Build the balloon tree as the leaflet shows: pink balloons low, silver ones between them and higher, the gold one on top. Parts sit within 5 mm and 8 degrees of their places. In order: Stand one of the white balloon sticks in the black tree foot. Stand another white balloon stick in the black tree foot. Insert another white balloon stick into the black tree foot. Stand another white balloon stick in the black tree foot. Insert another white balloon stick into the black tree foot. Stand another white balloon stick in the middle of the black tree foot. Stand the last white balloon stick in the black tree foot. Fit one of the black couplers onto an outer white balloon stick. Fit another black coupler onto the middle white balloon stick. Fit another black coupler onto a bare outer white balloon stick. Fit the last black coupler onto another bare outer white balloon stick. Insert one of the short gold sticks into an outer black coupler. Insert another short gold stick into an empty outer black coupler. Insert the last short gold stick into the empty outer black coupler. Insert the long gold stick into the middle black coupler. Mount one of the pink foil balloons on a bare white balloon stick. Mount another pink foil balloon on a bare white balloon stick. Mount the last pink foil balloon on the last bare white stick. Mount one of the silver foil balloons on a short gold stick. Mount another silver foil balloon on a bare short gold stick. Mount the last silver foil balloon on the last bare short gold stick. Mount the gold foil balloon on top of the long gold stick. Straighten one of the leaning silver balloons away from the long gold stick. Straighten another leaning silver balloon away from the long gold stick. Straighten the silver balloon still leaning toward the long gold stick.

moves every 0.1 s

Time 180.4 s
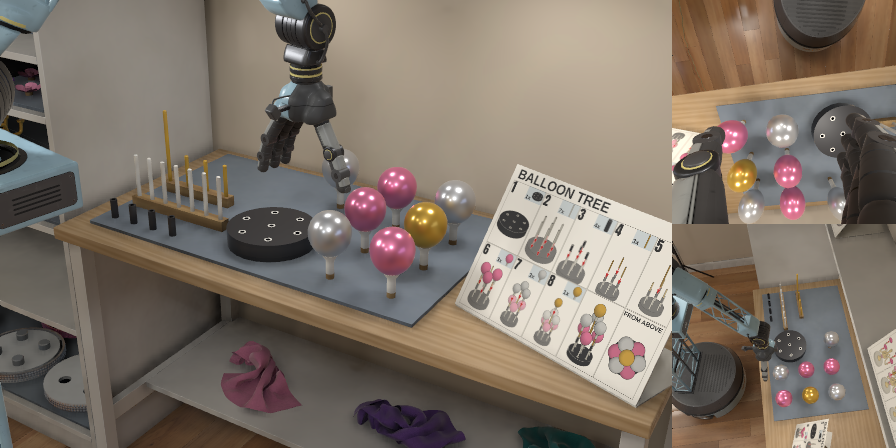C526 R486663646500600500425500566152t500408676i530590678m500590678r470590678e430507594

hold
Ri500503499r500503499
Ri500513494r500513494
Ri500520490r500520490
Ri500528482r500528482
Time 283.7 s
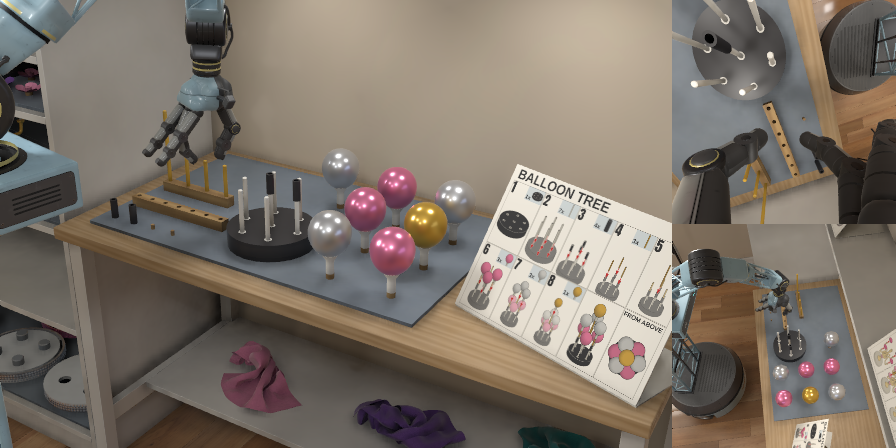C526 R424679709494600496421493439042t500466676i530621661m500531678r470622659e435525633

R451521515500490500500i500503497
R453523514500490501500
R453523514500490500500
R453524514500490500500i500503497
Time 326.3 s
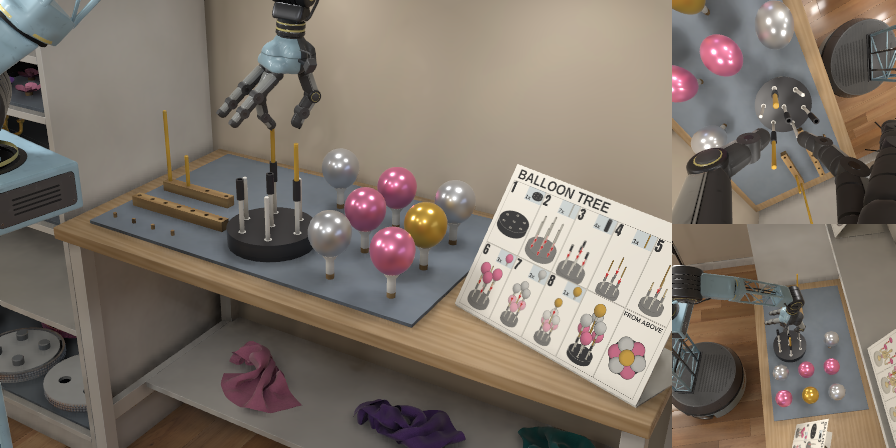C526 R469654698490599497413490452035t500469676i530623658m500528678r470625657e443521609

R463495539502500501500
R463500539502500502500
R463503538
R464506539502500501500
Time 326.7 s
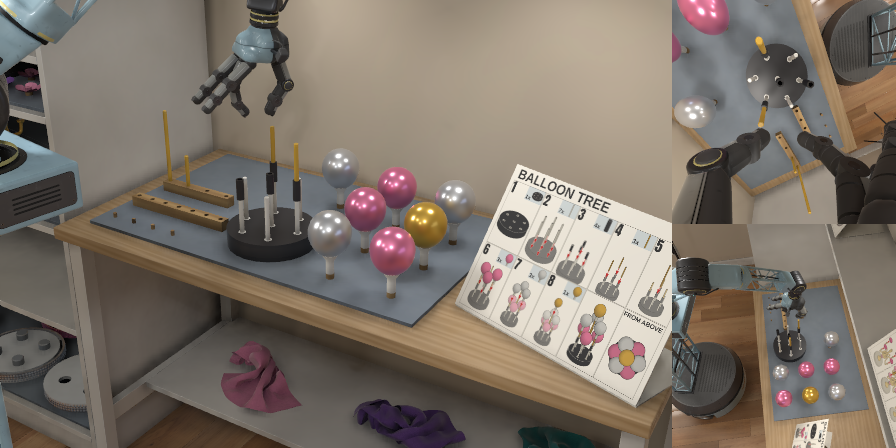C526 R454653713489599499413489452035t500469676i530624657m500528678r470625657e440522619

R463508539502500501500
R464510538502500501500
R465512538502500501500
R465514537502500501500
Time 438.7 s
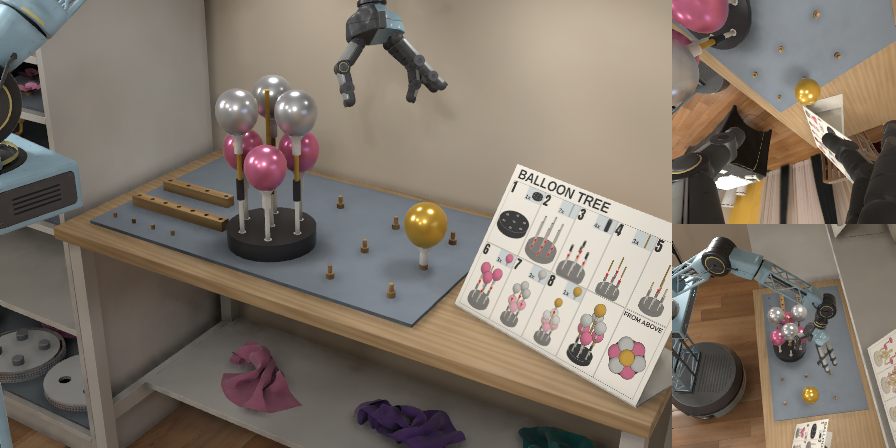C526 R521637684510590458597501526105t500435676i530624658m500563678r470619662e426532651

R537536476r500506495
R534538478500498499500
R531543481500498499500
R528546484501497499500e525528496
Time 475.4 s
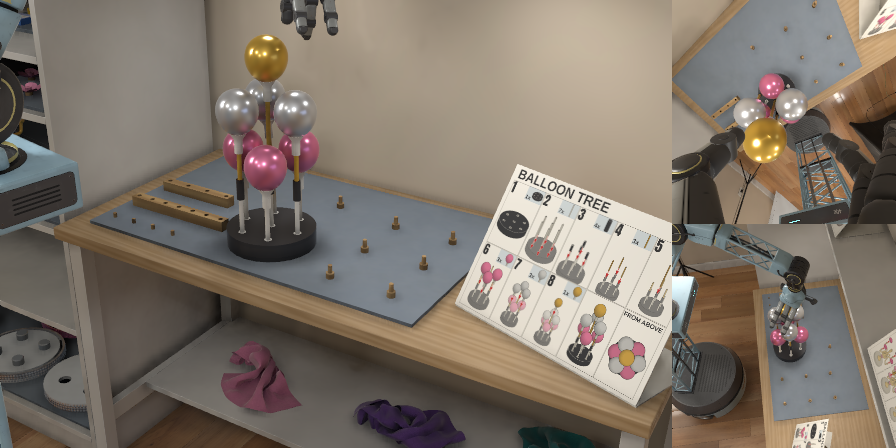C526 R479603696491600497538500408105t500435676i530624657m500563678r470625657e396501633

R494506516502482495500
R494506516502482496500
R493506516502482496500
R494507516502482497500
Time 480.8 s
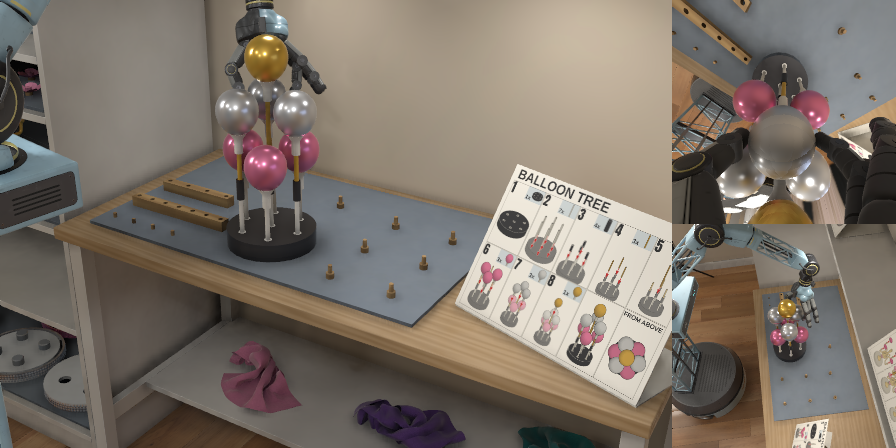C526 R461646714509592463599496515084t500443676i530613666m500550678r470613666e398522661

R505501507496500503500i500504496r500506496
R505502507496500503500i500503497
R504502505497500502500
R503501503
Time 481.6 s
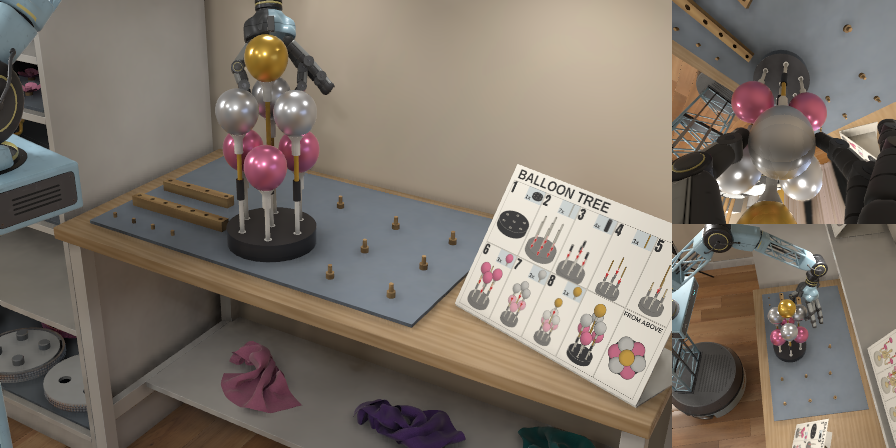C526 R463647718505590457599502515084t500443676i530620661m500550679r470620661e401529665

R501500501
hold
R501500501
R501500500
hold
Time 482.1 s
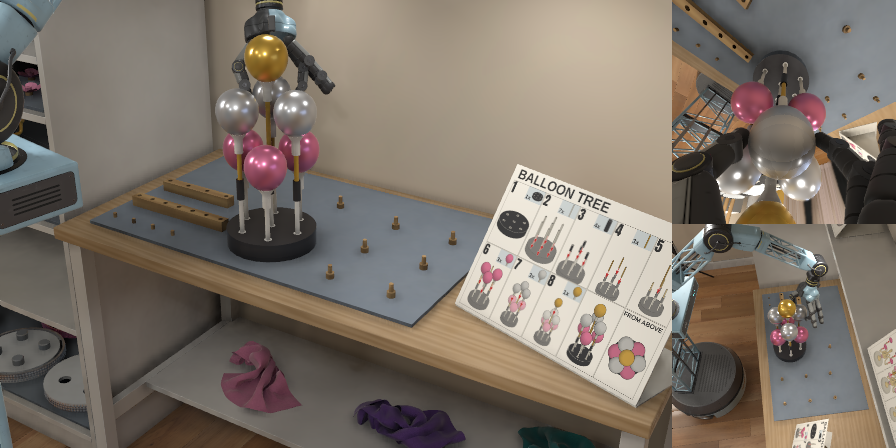C526 R464647718505590457599501515084t500443676i530620661m500550679r470620661e401529666

Ri500499501r500499500
hold
Rt500501500i500500501m500499500r500501500
Rt500499500m500501500
Ri500500499
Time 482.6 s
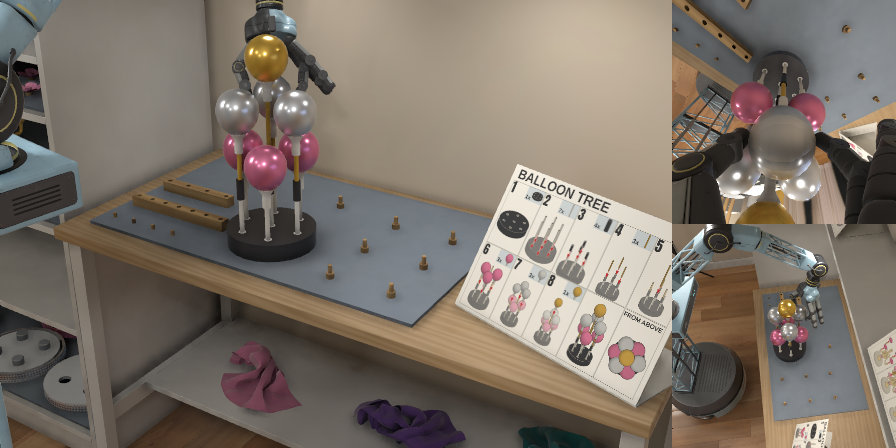C526 R464647718505590457599501515085t500442676i530620661m500551678r470620661e401529666

Rt500498500m500501500
Rt500498500m500502500
Rt500497500i500501499m500503500
hold
Ri500502499m500503500r500501499
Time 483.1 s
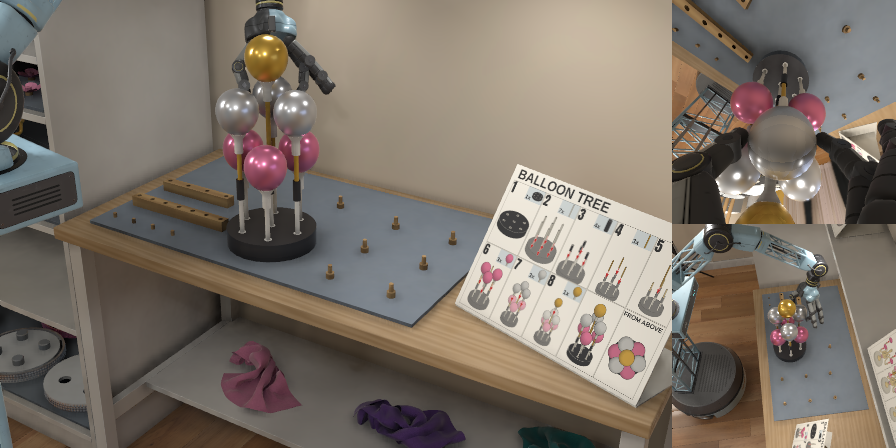C526 R464647718505590457599501515090t500440676i530620661m500553678r470620661e401529666

Rt500501500i500503498m500503500r500503498
Ri500504497r500504497
Rt500502500
hold
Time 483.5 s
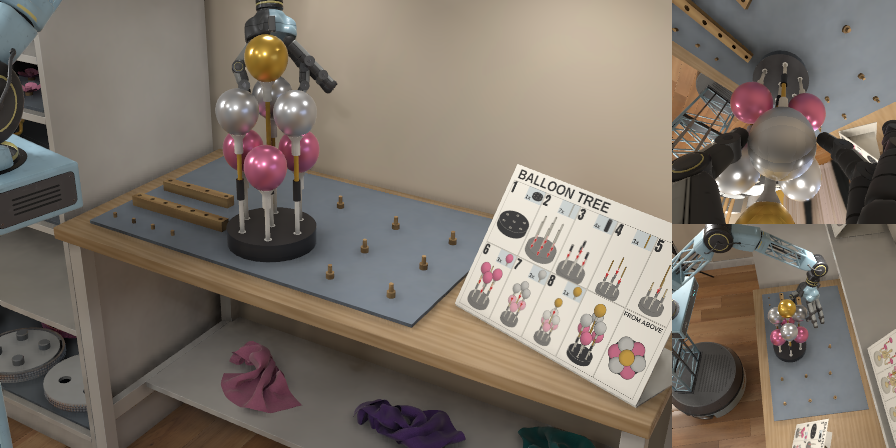C526 R464647718505590457599501515092t500441676i530623658m500556679r470624658e401529666

Ri500501499r500501499
Ri500501499
hold
Rt500497500m500504500
Rt500494500m500507500
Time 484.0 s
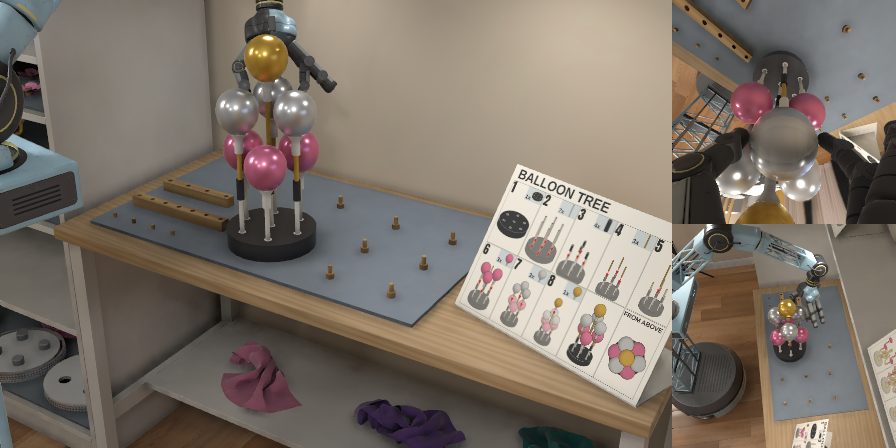C526 R464647718505590457599501515092t500441676i530624657m500556679r470623658e401529666

Rt500493500m500507500
Rt500495500
hold
hold
R500498500
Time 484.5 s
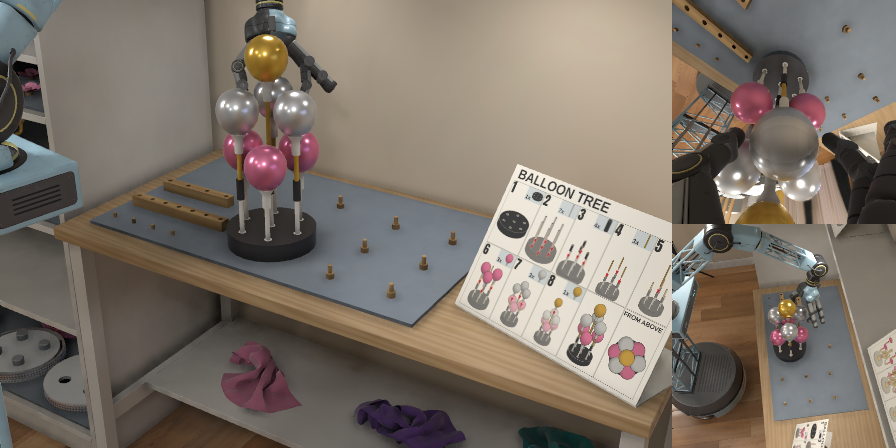C526 R464647718505590457599501515105t500435676i530624657m500563679r470623658e401529666

R500491500
R500483500
R499475499501500500500
R498469499502500500500
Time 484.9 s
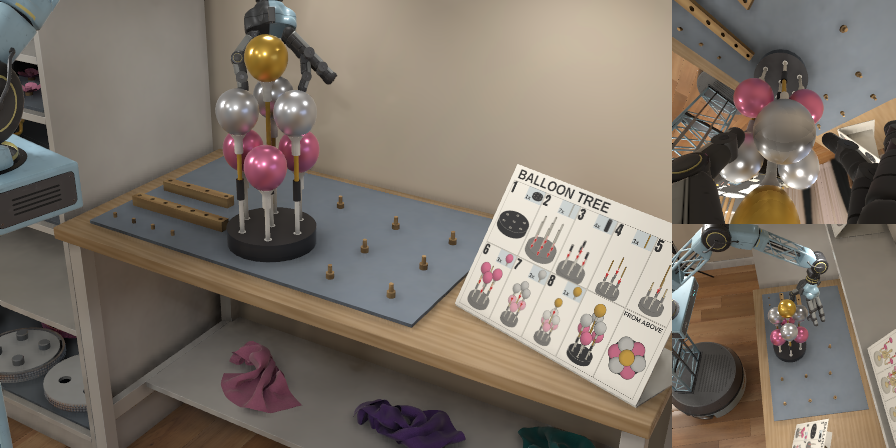C526 R464641718505590457599501515105t500435676i530624657m500563679r470623658e400526664

R495461498505500501500
R491455498508500501500
R488450497510500501500
R487450498510500501500
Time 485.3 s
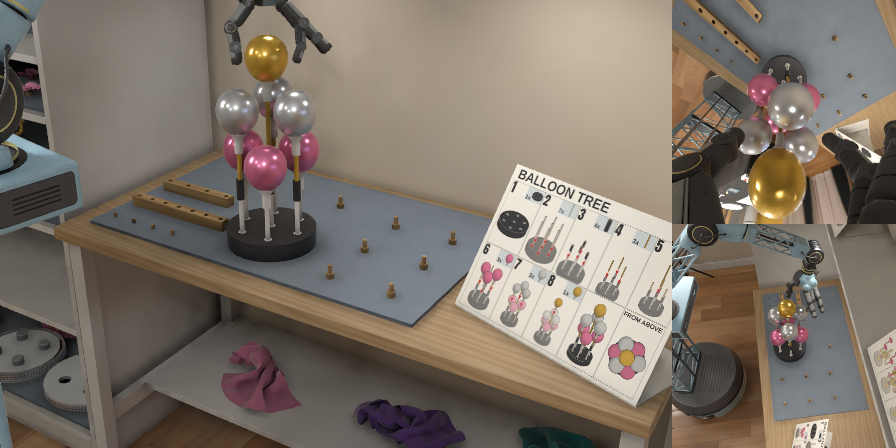C526 R460623718504594467599501515105t500435676i530624657m500563679r470623658e396515653

R488454498509501501500
R490461498508501501500
R492468498507500501500
R494475499506500501500
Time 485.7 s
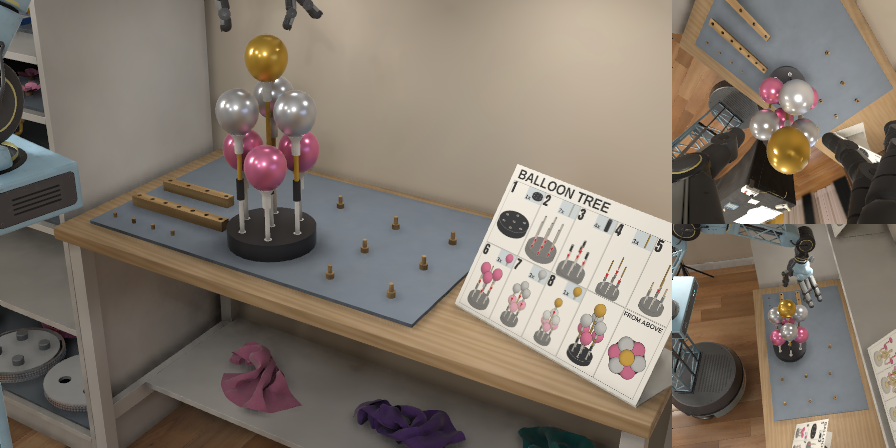C526 R456606717503598478599500515105t500435676i530624657m500563679r470623658e391504641

R496484499504500501500
R498491499502500501500
hold
hold
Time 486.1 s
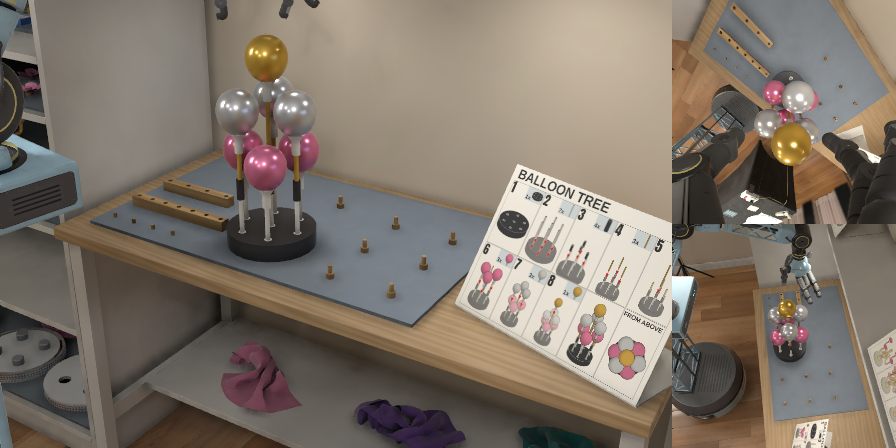C526 R455602717502598482599500515105t500435676i530624657m500563679r470623658e390502638

hold
hold
hold
R502504500499499499500
R504511501496498499500
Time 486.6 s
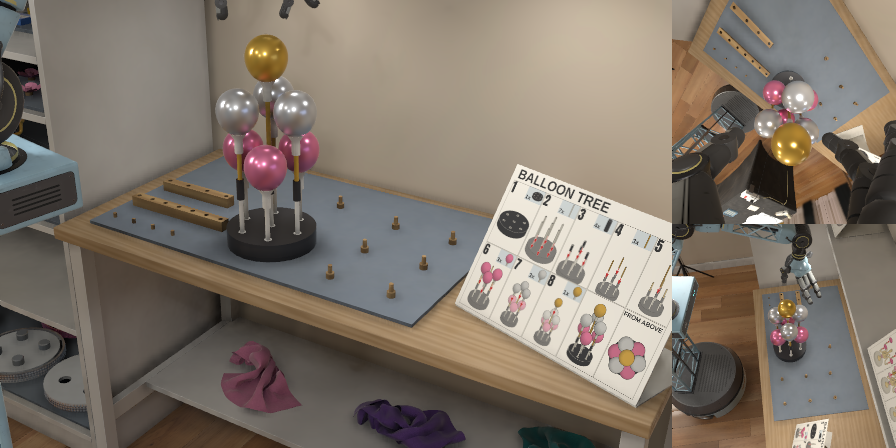C526 R455602717502598482599501515105t500435676i530624657m500563679r470623658e390502638

R508523501493497499500
R511535502491496499500
R513543501491495498500
R513545501491495498500
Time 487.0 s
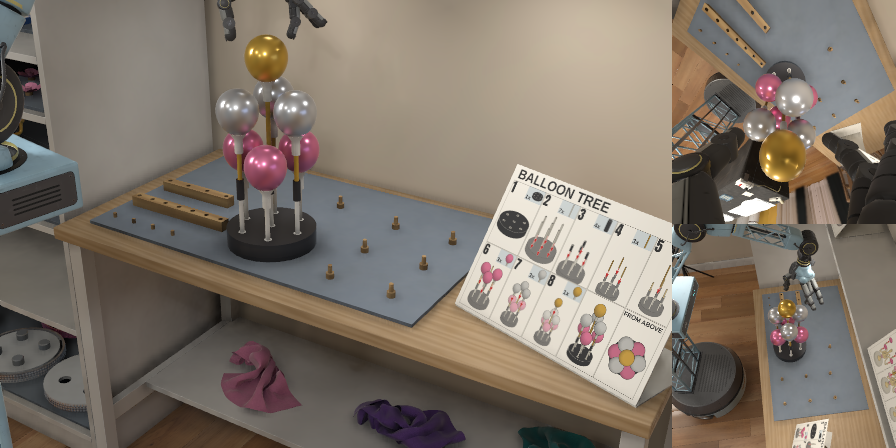C526 R459615717506596471598500521105t500435676i530624657m500563679r470623658e394510648

R511542500492495498500
R510537501493496498500
R507530500494497498500
R504523501495497498500
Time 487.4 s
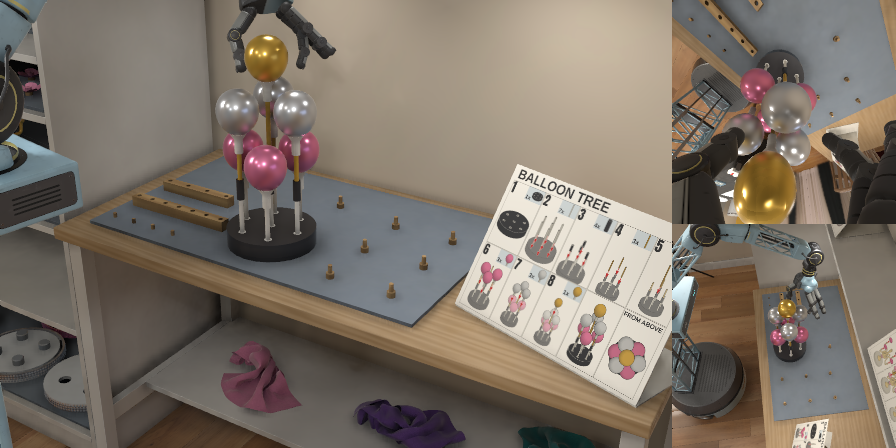C526 R464631717510592461597501526105t500435676i530624657m500563679r470623658e397519658

R502516500
R501510500
R501504499
hold
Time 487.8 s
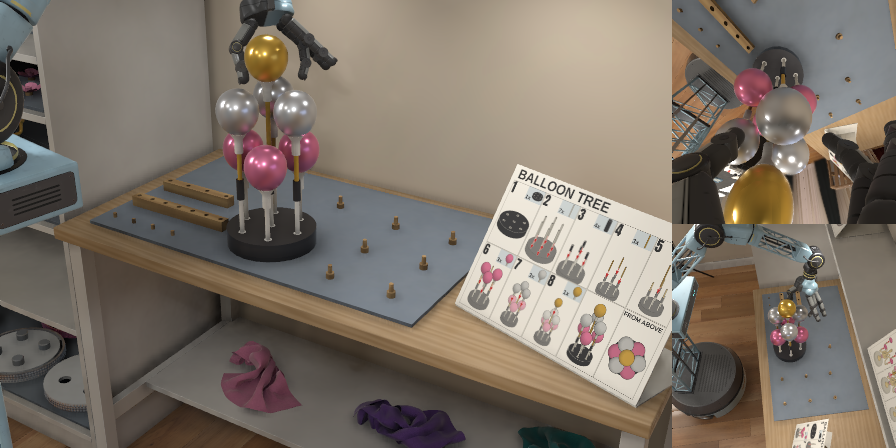C526 R464635717512591459596500528105t500435676i530624657m500563679r470623658e397522660

hold
hold
hold
R500506500499500501500t500507500m500498500
R499513500t500508500m500494500
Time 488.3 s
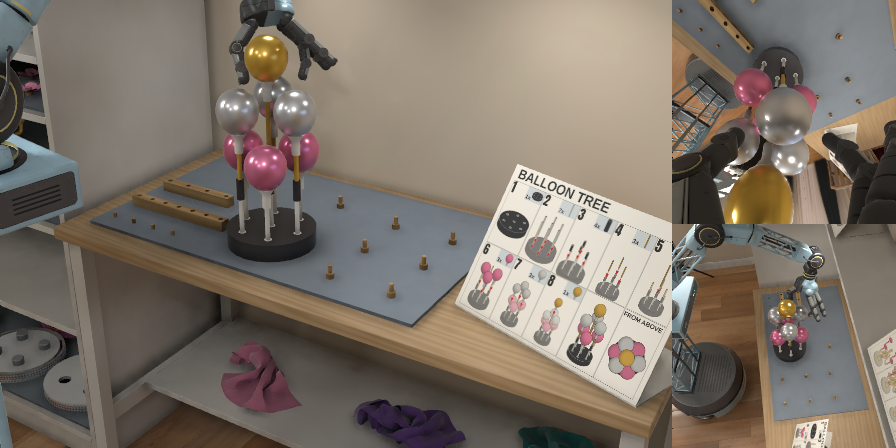C526 R464636717511591459596500528104t500435676i530624657m500563679r470623658e398522661

R500518500499500502500m500491500
R500519500t500502500m500496500
R500517500m500496500
R499515501m500496500
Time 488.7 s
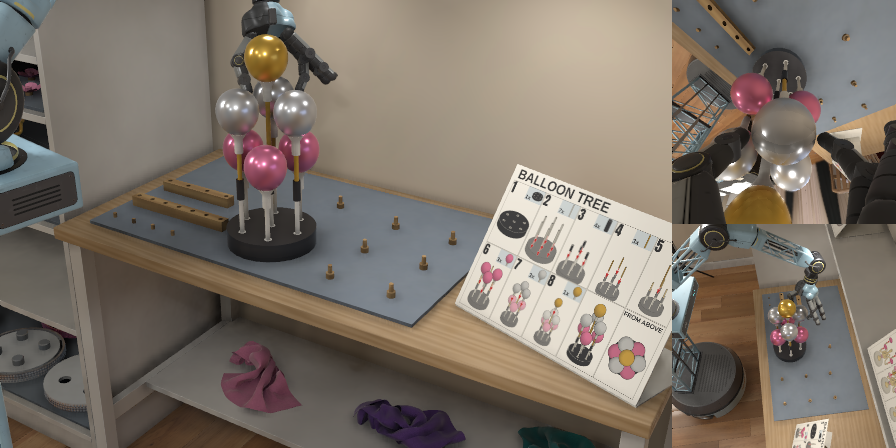C526 R464644717510590458596503528092t500441676i530624657m500556679r470623658e400526663

R499510501500500500500t500502500
R500507500t500503500
Rt500504500
Rt500500499m500499500
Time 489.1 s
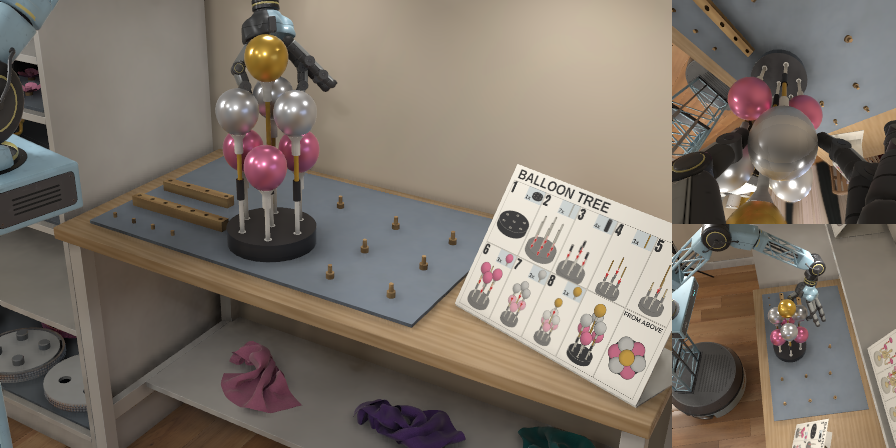C526 R464647718510590458596503528087t500442676i530624657m500553679r470623658e400527664

Rt500502500i500496503m500493499r500499501
Rt500504500i500493506m500491499r500495504
Rt500505500i500492506m500491499r500492507
Ri500492506m500494500r500492506
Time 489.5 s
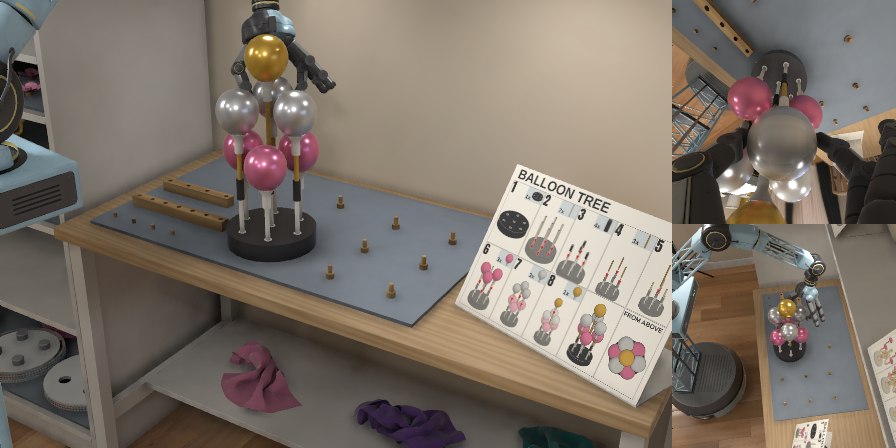C526 R464647718510590458596503528083t500443676i530619661m500550678r470619662e400527664

Rt500504500i500493505m500496500r500493505
Rt500503500m500497500r500497502
R500500499t500502500m500498500r500498501
R497498497501500499500t500501500i500501500m500499500r500501499
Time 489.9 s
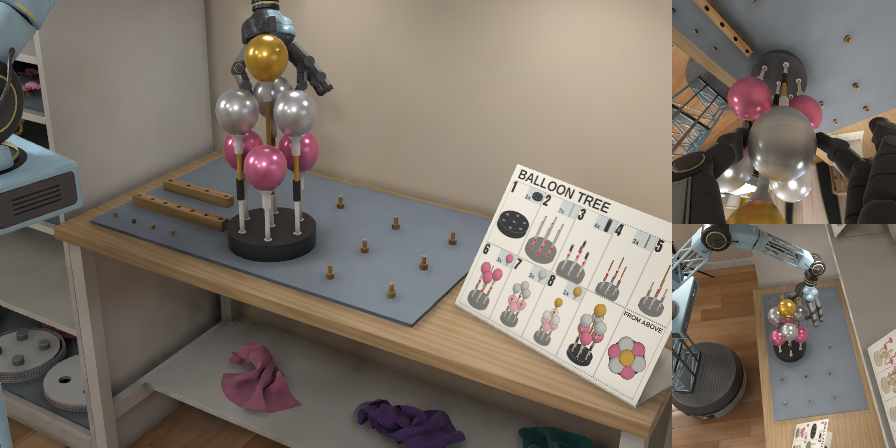C526 R464647718510590458596503528083t500444676i530612666m500550678r470613666e400527664

R495497494503500498500i500504498r500503498
R493497492504500497500i500505497r500505496
R493499492504500497500i500505497m500499500r500505496
R494500493504500497500i500504497r500505496
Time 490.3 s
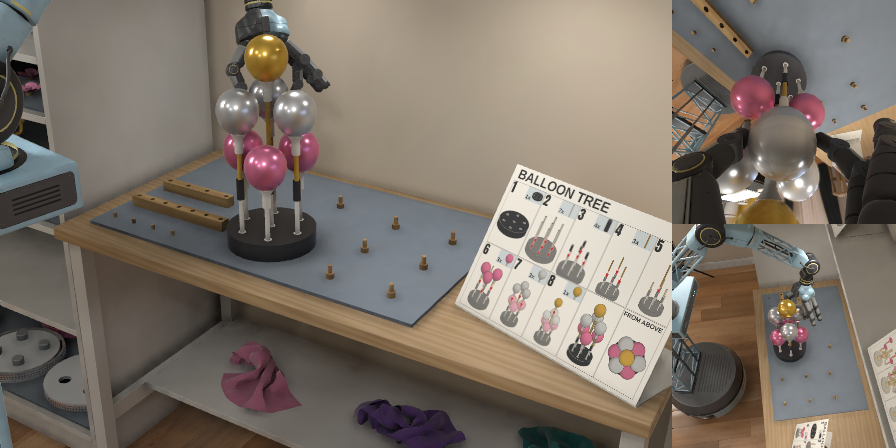C526 R462646715512592462596499528083t500444676i530617664m500550678r470616664e397522661

R495500494504500497500i500503497
R498499498502500499500i500503497r500503498
R501499502499500501500r500502498
R505500506496500502500
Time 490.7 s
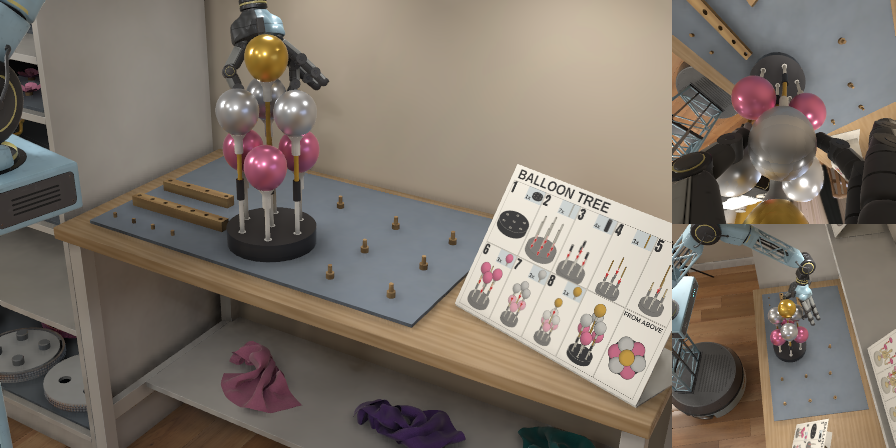C526 R461646714515593465596495528083t500444676i530618663m500550678r470621660e395519659

R505501507495500503500i500505495r500501499
R504501507496500503500
R504502506497500502500
R504502504498500501500
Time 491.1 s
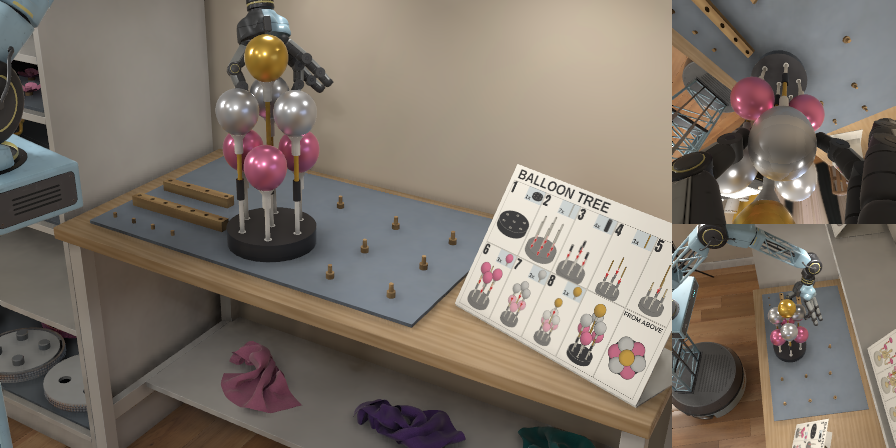C526 R462647717511591460596500528083t500444676i530618663m500550678r470622659e398525663

R503501503498500501500i500506495
hold
hold
Rr500501500
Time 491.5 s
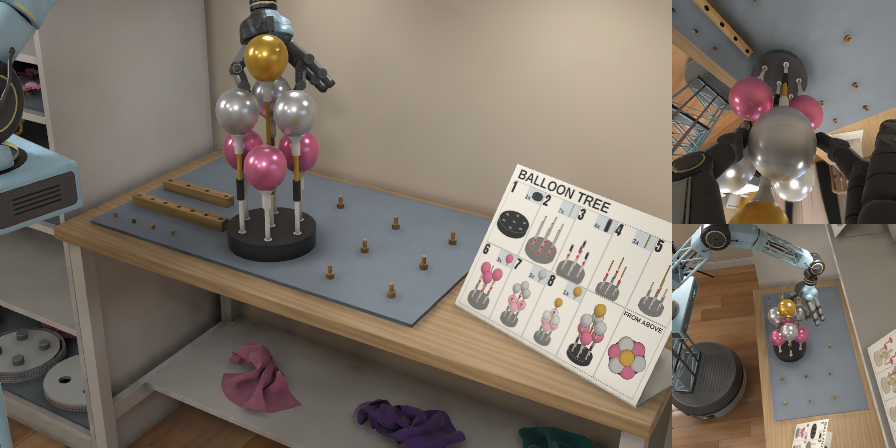C526 R463647718511590458596502528083t500444676i530622660m500550678r470622659e399527664

hold
hold
R501500501
Rr500502498
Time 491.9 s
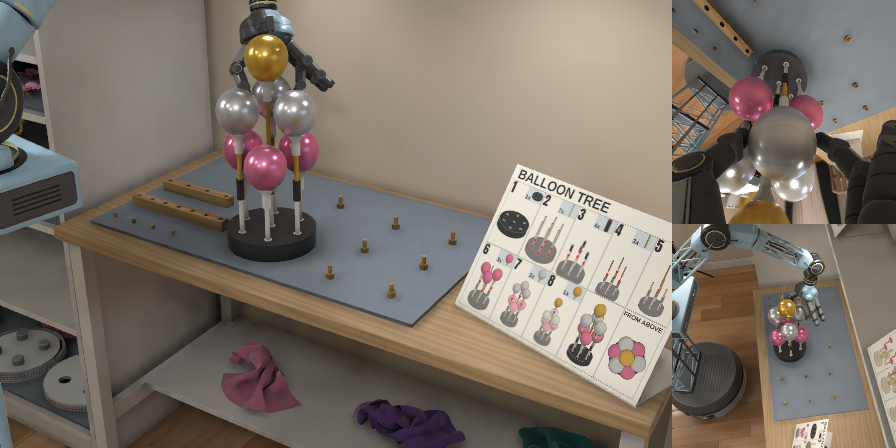C526 R463647718511590458596502528083t500444676i530623658m500550678r470621660e399527664

R501500501
hold
hold
hold
Rt500501500m500499500r500502499
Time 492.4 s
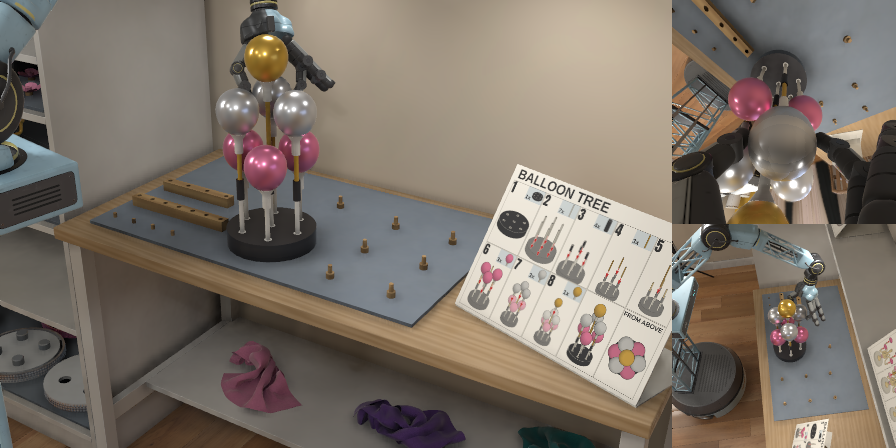C526 R463647718511590458596502528083t500444676i530623658m500550678r470621661e399527665

Rt500499500m500500501r500501500
Rm500501500
Rm500501500
Rt500498500m500501500r500499501
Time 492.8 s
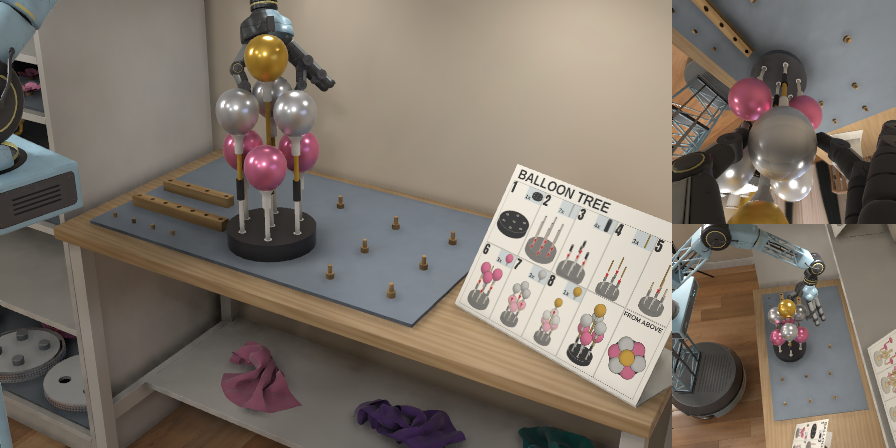C526 R463647718511590458596502528085t500443676i530623658m500551678r470621660e399527665

Rt500498500m500502500
Rt500497500m500503500
Rm500504500r500501499
Rt500499500i500501499m500504500r500502498
Rt500501500r500503497
Rt500501500r500504496
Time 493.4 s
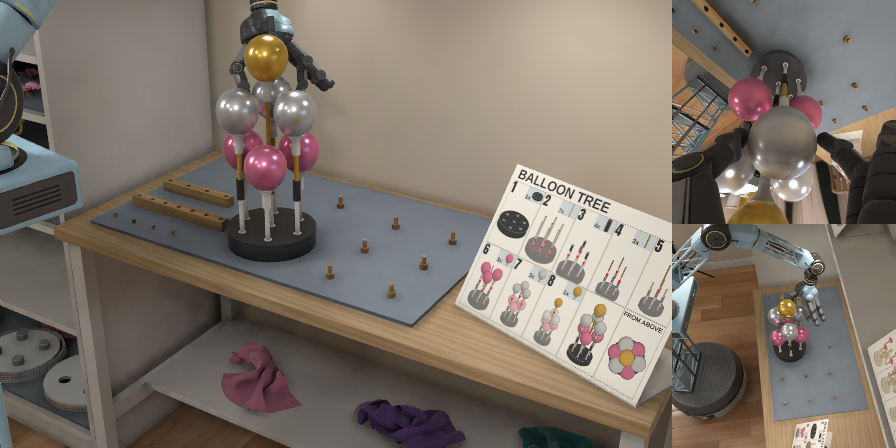C526 R463647718511590458596502528092t500441676i530623659m500556678r470620661e399527665

hold
Ri500502498r500505496
Rr500503497
Rr500505496
Rt500496500i500503497m500504500
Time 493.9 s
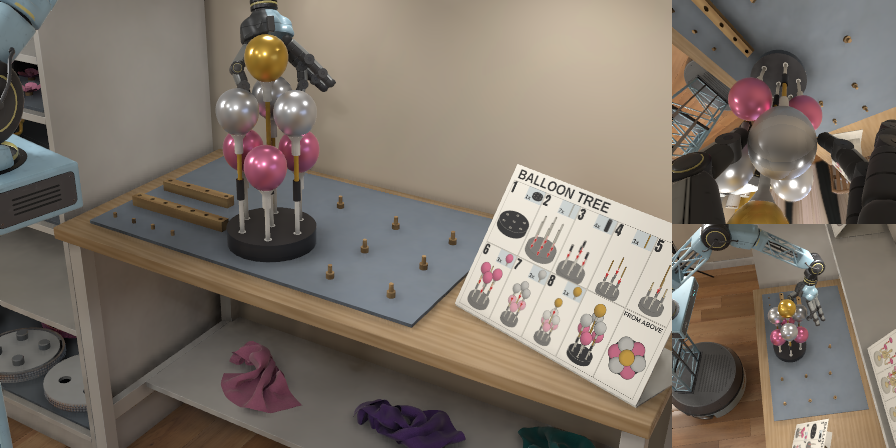C526 R463647718511590458596502528092t500441676i530622659m500556678r470623659e399527665

Rt500493500m500507500
hold
hold
hold
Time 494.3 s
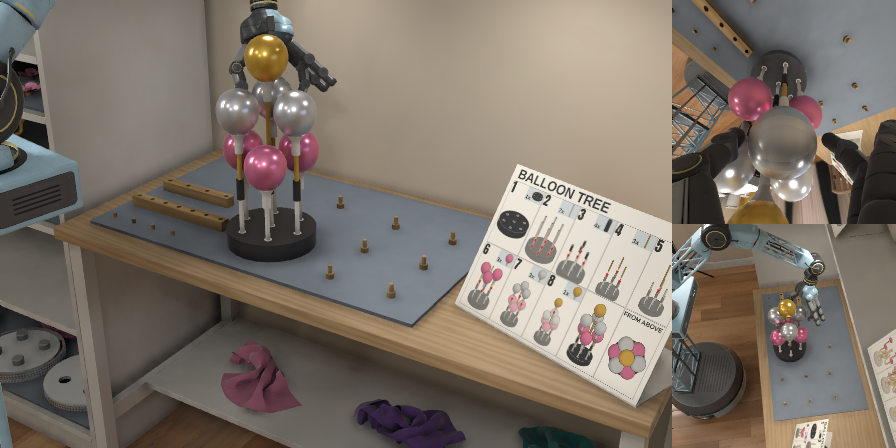C526 R463647718511590458596502528105t500435676i530622659m500563678r470625657e399527665

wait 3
R500496500
R500489500
R500480500
R500473499
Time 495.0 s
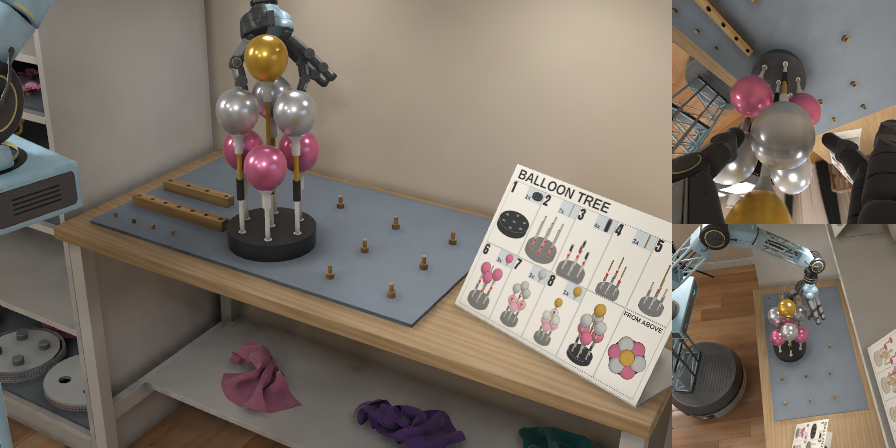C526 R463643718511590458596502528105t500434676i530622659m500563678r470625657e398525663

R500465499500498500500
R499457498500495500500
R496451495500492500500
R493448491500489500500
